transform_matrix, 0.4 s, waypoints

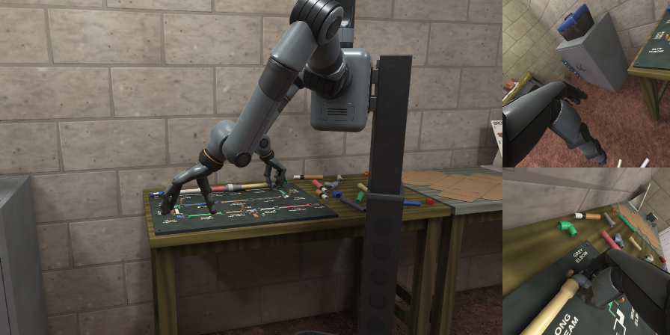R 355 -358 34, 10 7 -99, -70 -71 -12, 18, tips 19 35 122, 26 70 125, 6 68 126, -14 43 56. L 381 452 182, 1 1 -100, -99 -13 -1, 96, tips 17 13 122, 29 -106 123, 6 -107 125, -18 -107 121. Base. Camera -75 1428 543, 28 -93 -23, -96 -29 0
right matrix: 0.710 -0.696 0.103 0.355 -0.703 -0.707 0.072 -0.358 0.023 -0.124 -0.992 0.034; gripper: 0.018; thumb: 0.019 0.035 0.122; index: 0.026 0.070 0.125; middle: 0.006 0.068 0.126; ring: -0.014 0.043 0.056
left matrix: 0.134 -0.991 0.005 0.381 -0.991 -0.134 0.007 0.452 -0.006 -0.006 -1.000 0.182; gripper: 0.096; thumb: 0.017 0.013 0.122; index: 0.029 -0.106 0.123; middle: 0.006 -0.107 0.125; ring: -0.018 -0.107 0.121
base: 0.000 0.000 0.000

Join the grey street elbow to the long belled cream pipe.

right matrix: 0.602 -0.788 0.127 0.344 -0.798 -0.598 0.073 -0.364 0.018 -0.145 -0.989 0.035; gripper: 0.003; thumb: 0.021 0.060 0.111; index: 0.024 0.051 0.120; middle: 0.006 0.048 0.118; ring: -0.013 0.043 0.056
left matrix: 0.134 -0.991 0.001 0.386 -0.991 -0.134 0.006 0.451 -0.005 -0.002 -1.000 0.181
base: 0.001 0.000 0.006
